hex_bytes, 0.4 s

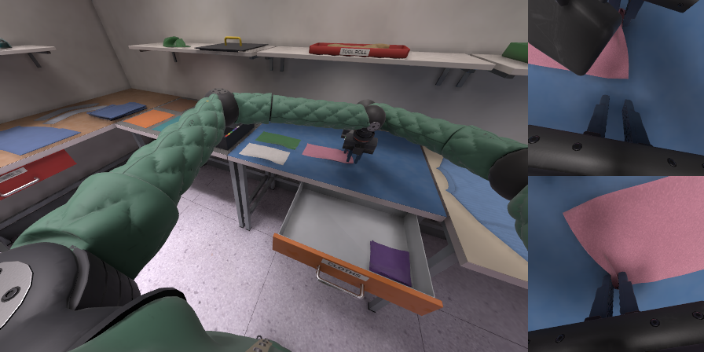R 422 493 754, -4 100 1, -91 -4 42, 10. L 382 450 624, 11 97 22, 90 -1 -43, 21. Base. Camera 1267, 0 66 75, 100 1 0

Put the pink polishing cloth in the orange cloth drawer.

7FA7CD7967C990C7FCED9800800800800800800CFA800800800
